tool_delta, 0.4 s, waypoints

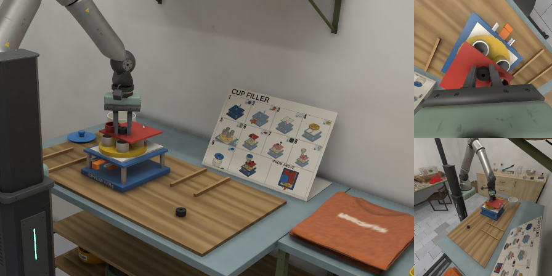R -237 617 1661, 0 100 0, -100 0 -6, 28. Base. Camera 1590, 2 35 94, 100 -5 0

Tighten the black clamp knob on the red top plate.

R500500500500500487515 B500500500
